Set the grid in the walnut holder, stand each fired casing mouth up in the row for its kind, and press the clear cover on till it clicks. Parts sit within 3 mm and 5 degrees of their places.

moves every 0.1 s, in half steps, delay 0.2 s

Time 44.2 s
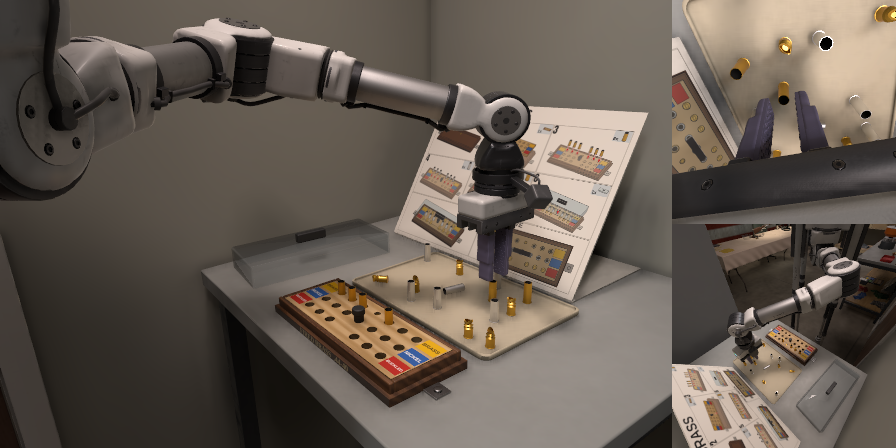C519 R554585424499600501415500447022e467501424

R500522500
R500514500
R500506500
hold
R500500500500500498484
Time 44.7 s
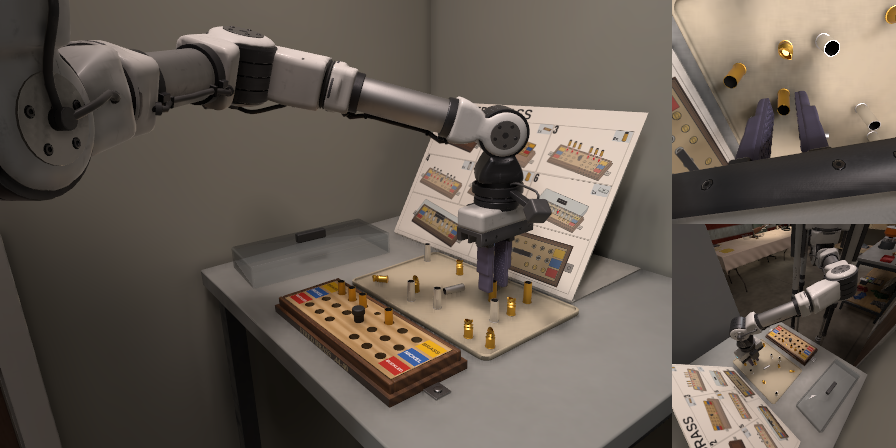C519 R554590424499600501415500447022e468503424

hold
R500500500500500500500
hold
hold
hold
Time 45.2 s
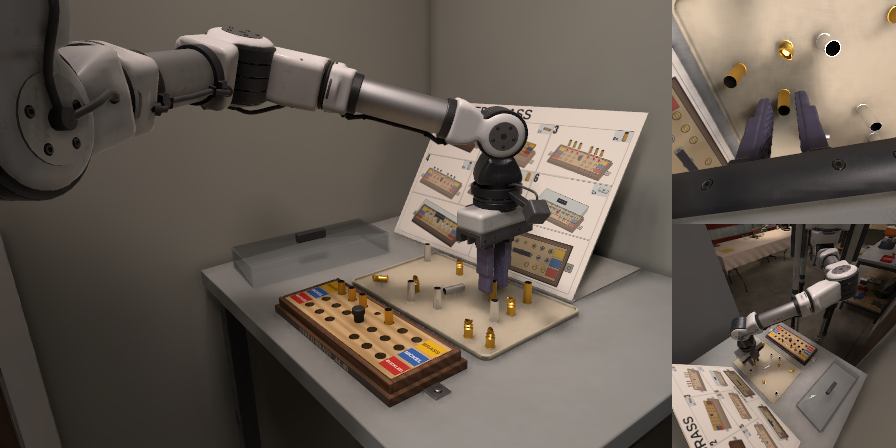C519 R554590424500600501415500447020e468503424

R498496500
R494478498
R488458493
R467450478
R445456458
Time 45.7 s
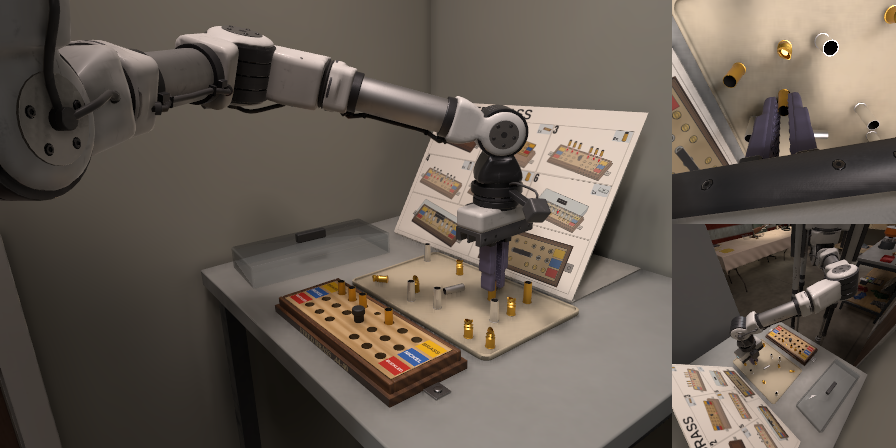C519 R554588424500600501415500447010e467502424

R423476447
R414492440
R410500436
R408500436
R412502438
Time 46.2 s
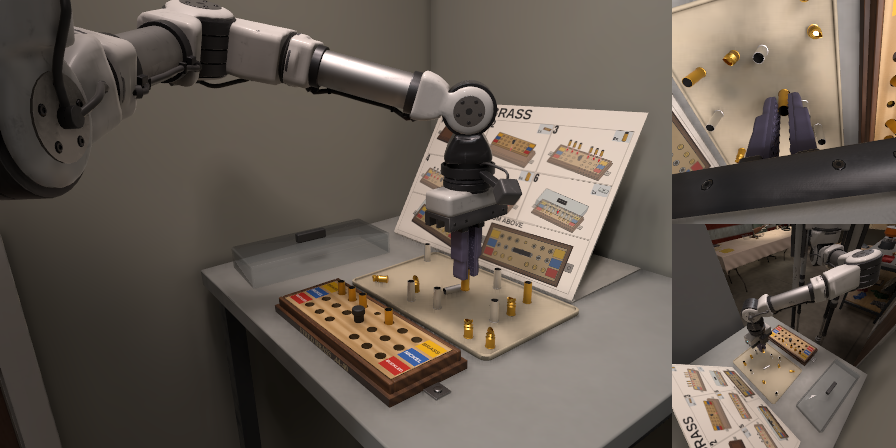C519 R539580414500600501415501447010e453493426

R420508443
R439516456
R460522471
R481518487
R494508496
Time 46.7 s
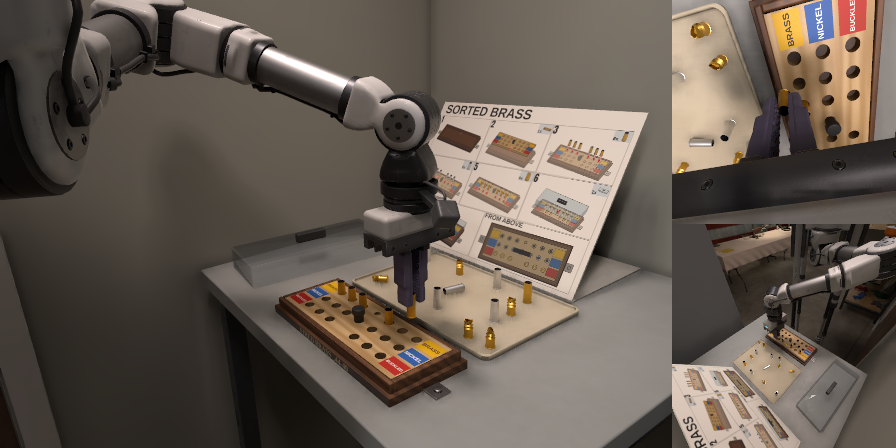C519 R519581399501600501415501447010e439489426

hold
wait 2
R502500498
R502504498
R500508500
R500512500
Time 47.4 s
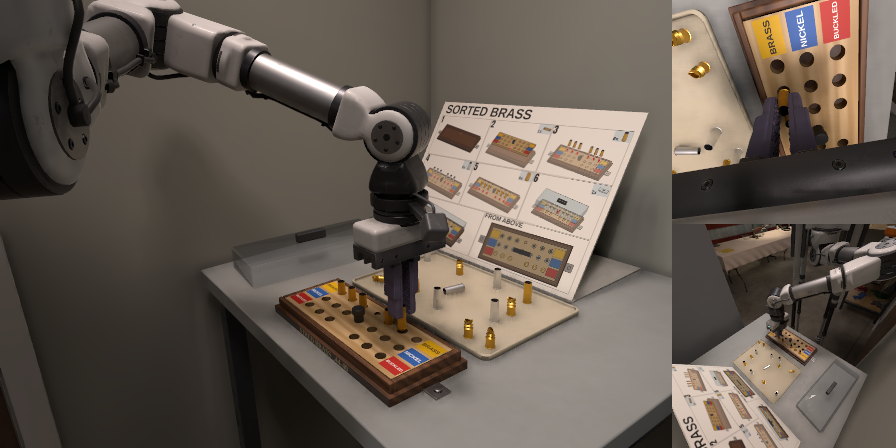C519 R517583397500600500415500447010e438490426

R500512500
R500512500
R500512500
R500512500500500500510
R500508500500500500509
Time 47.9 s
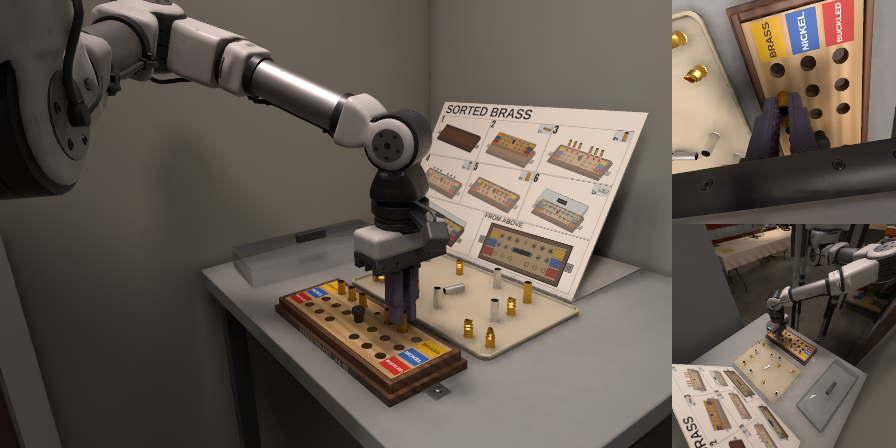C519 R517586397500600500415500447010e439492427

hold
hold
hold
hold
hold
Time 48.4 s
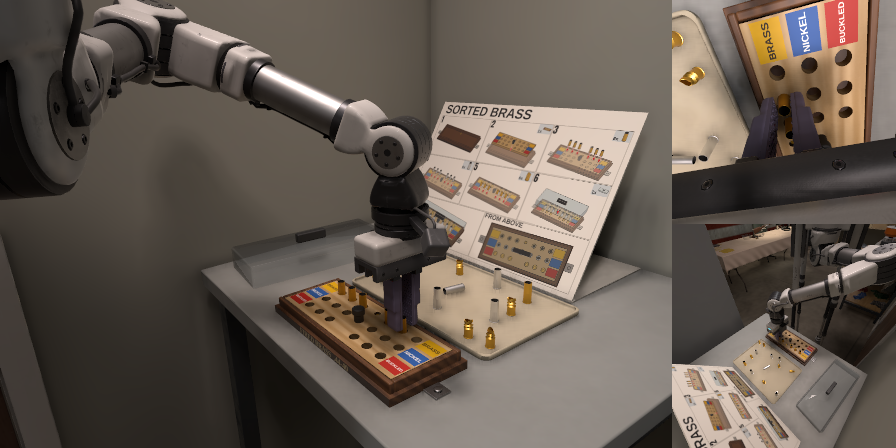C519 R517587397500600500415500447019e439492427

hold
R502478500
R508458505
R533456516
R560470528500500500503
R586486540
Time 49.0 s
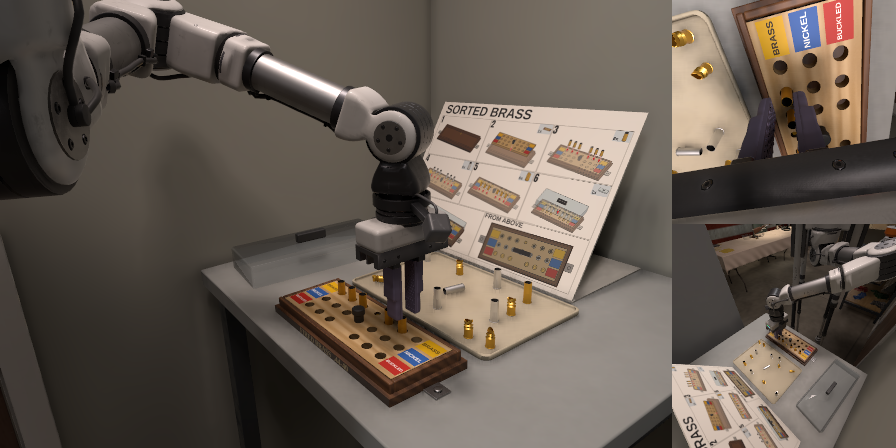C519 R518582398500600500415500447019e439490426

R599496547
R605500551
R607500551
R607500551
R605500549
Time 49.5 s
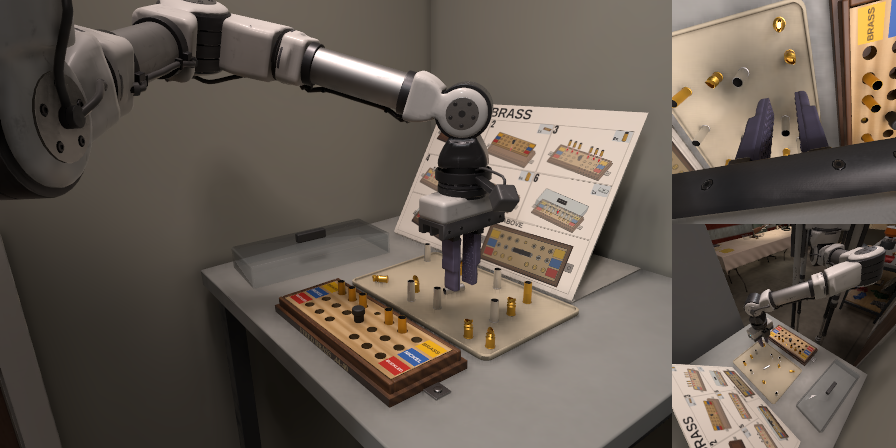C519 R541580409500600500415500447022e454492426

R597504546
R585508542
R556522528
R527530514
R508524505
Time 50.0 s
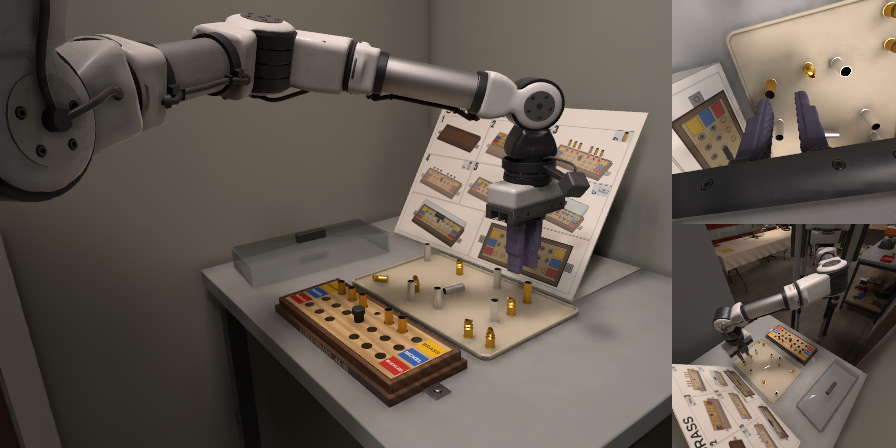C519 R565581420499600500415499447022e475500421

hold
hold
hold
R498510502
R498522502
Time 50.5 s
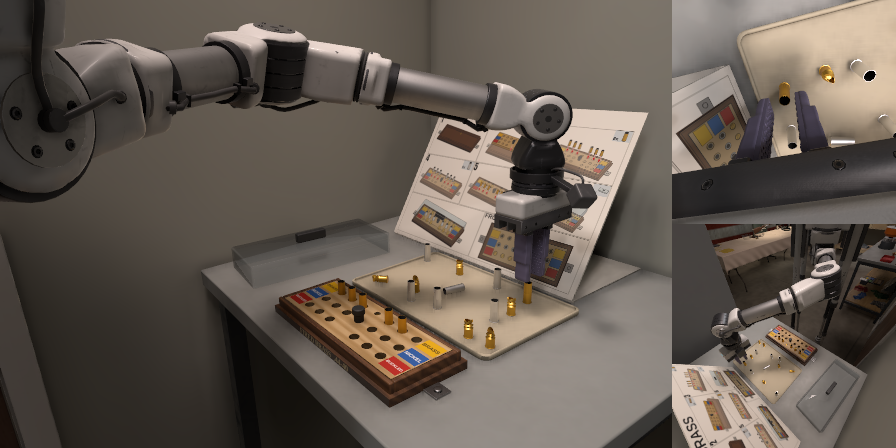C519 R567584421500600501415500447022e479503419

R498528502
R500524500
hold
R500504500
R500500500
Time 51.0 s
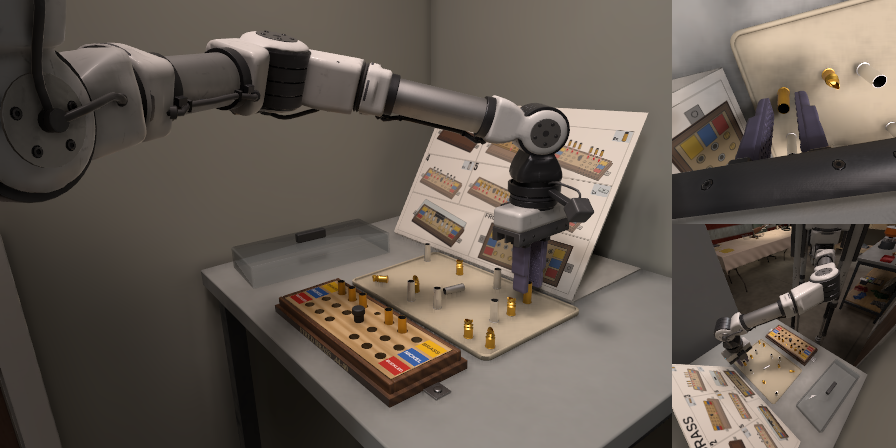C519 R566590421500600501415500447022e479506419

R500500500500500500484
hold
hold
hold
hold
hold
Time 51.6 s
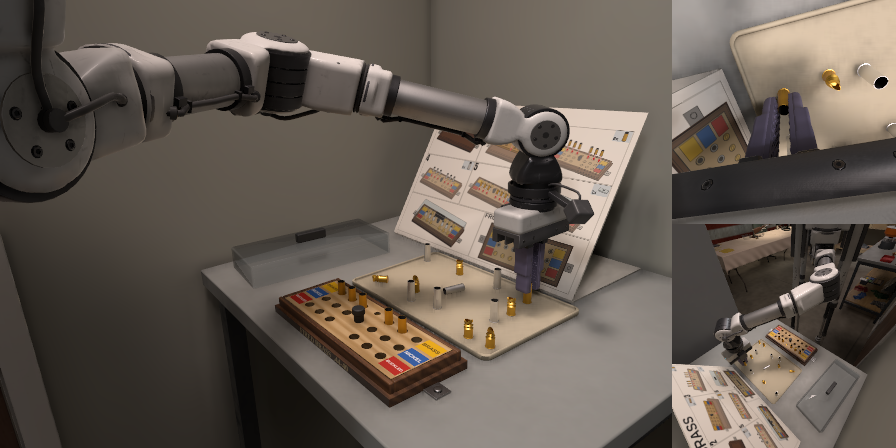C519 R566590421500600501415500447010e479506419

R498490498
R494470496
R479454487
R458450473
R435464458
R419482449
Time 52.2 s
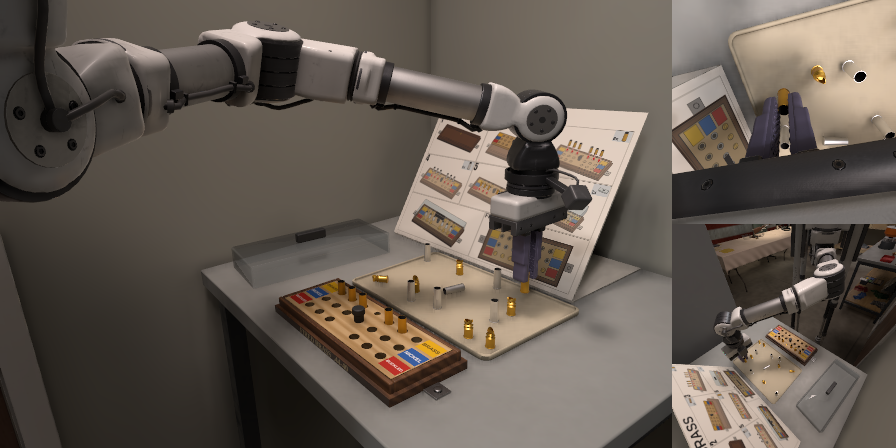C519 R563583419500600501415501447010e477502420

R411496444
R410500442
R410500442
R410502442
R411504444
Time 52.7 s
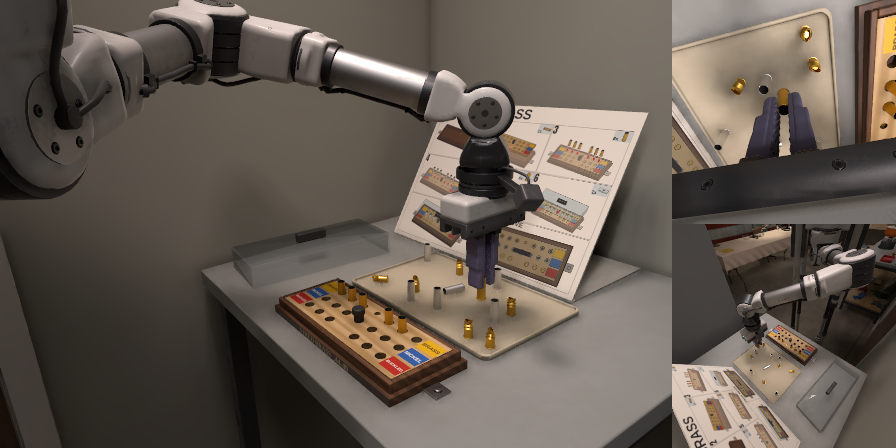C519 R543580406501600501415501447010e460494425

R415506444
R429510453
R450518469
R473520482
hold
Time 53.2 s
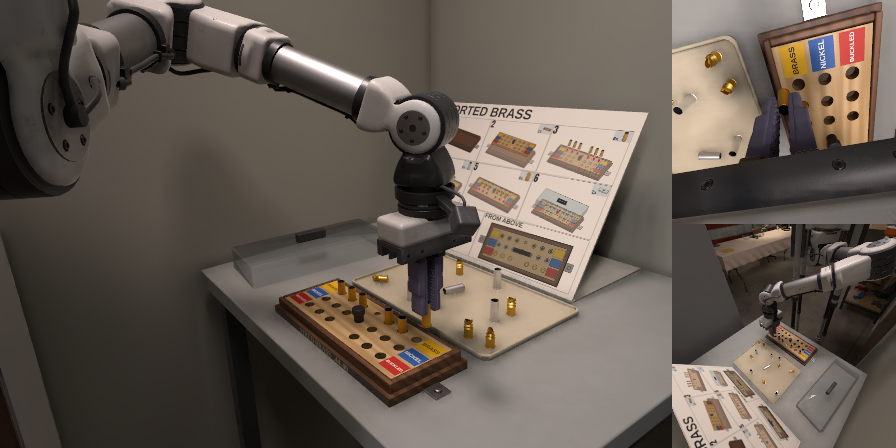C519 R522582392501600501415501447010e444489426

R498504498
hold
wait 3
R500504500
R500508500
R500512500
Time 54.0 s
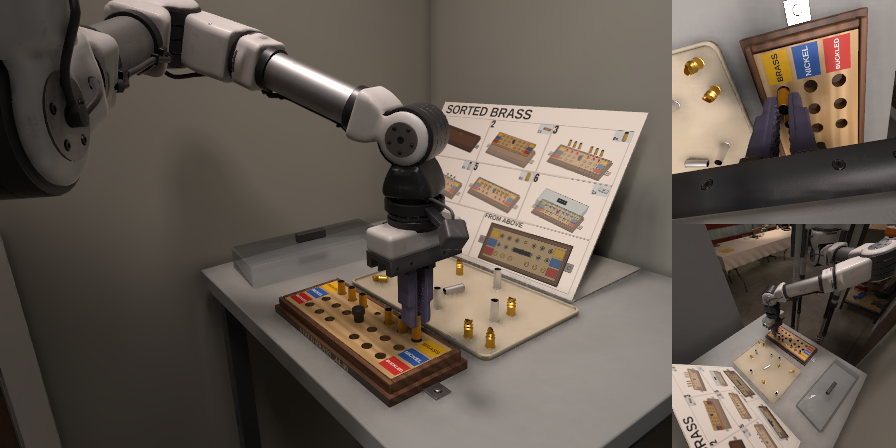C519 R520583391500600500415500447010e444490426

R500512500
R500512500
R500512500
R500512500500500500510
R500508500500500500509
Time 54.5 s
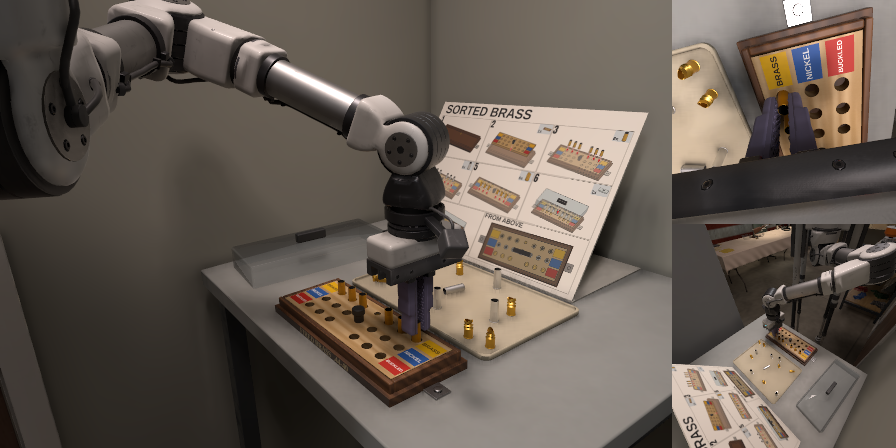C519 R520586391500600500415500447010e445491427

hold
hold
hold
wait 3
R500480502
R502462504502506500500
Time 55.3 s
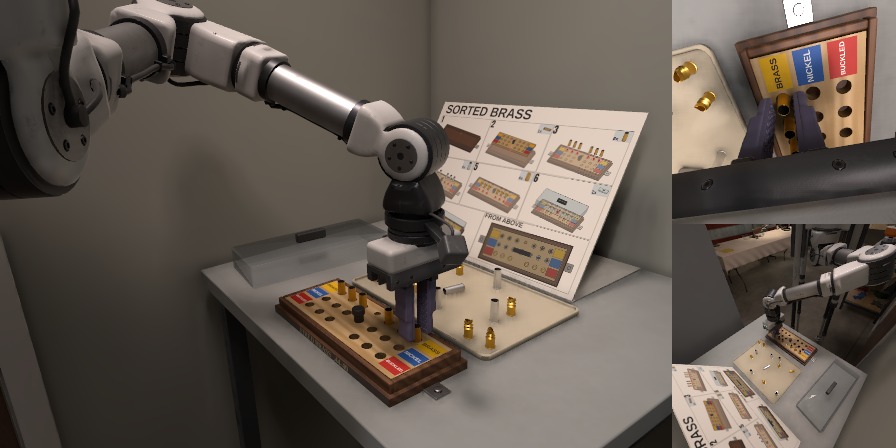C519 R520588391500600500415500447019e445492427

R509460517508522503500
R516472531514542507503
R523484546518558507500
R527494554522566505500
R526498556524568504500
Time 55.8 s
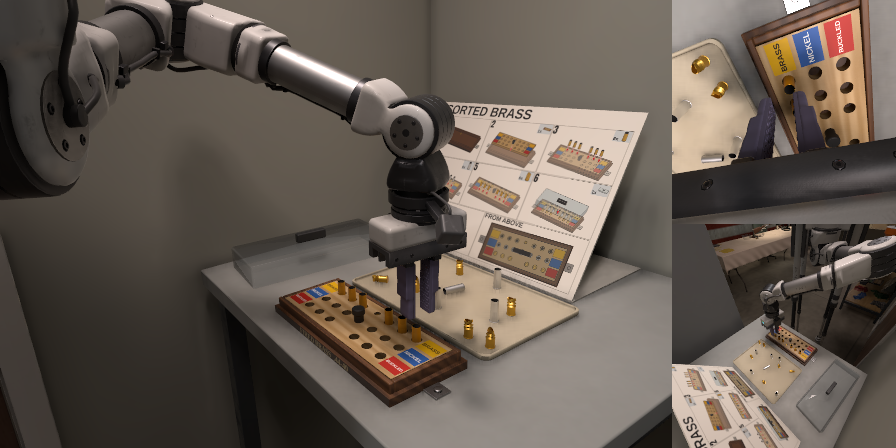C519 R522580396498600507406501465019e447486425

R529498554524570502500
R529500554524570498500
R527500554524570496500
R526500556523568491500
R526498556521568489500
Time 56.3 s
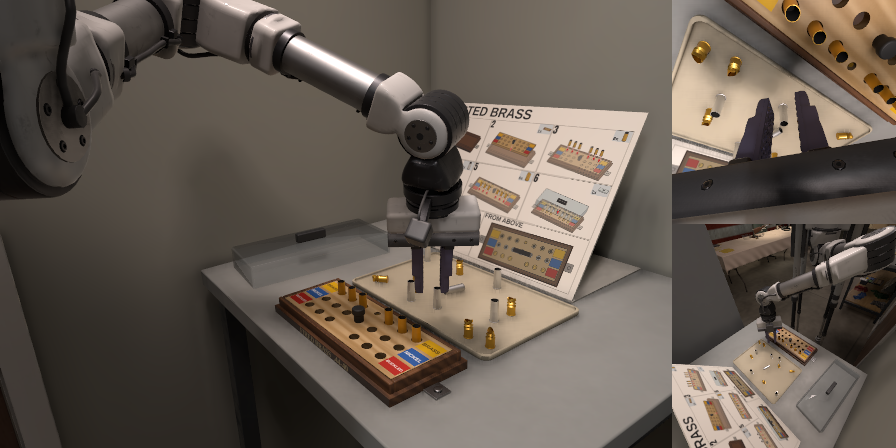C519 R529580408505597525402500519022e450483424

R526500556519570487500e441524510
R527500554519570485500e433534512
R527500554517570481500
R527502554513568481500
R523516546509558483500
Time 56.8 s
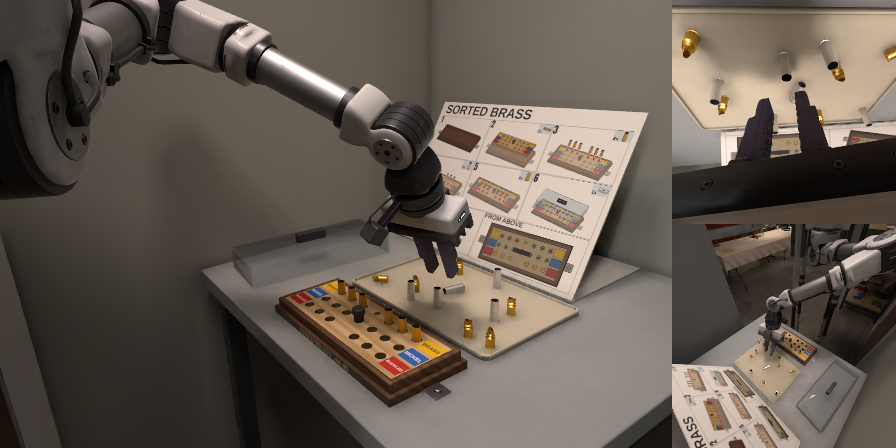C519 R535580422532590531431500573022e439486425

R518530537507546484500
R511540521503526490500
R503540508502510496500
R500528498
R500512500500500500500
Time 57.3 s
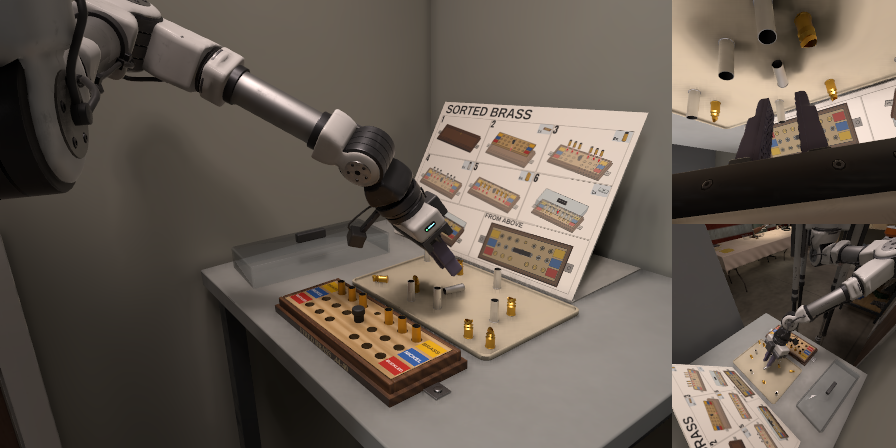C519 R540585433555582518470499595022e430490426

R500500500
hold
hold
hold
R500510500
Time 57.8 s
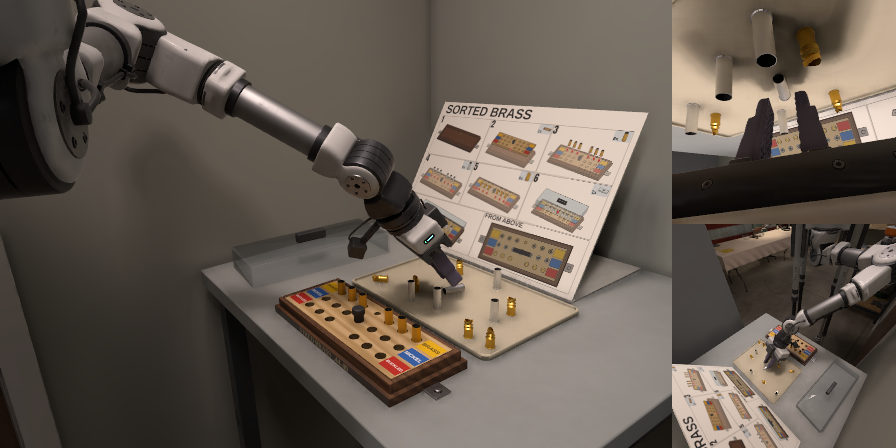C519 R540588433555582517471499596022e431493427

R500520500
R500524500
R500520502500500500484
R500512500
R500506500
hold
